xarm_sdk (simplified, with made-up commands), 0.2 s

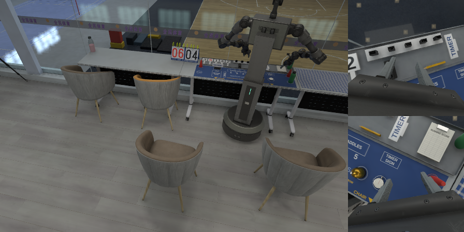R 337 -259 896, 26 34 -91, 80 -60 1, 76. L 394 216 902, 48 -12 -87, -21 -98 2, 54. Base. Camera -2431 -204 2269, 66 35 -67, 47 -88 0
right.set_servo_cartesian([336.6, -258.6, 895.9, 179.6, -25.0, 53.6])
right.set_gripper_position(589)
left.set_servo_cartesian([394.4, 215.6, 902.1, 178.9, -29.4, -11.5])
left.set_gripper_position(418)
base.move(0.0, 0.0, 0.0)

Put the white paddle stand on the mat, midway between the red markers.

right.set_servo_cartesian([377.9, -284.5, 927.0, 179.4, -33.1, 48.2])
left.set_servo_cartesian([408.6, 200.1, 884.4, 179.1, -24.4, -2.6])
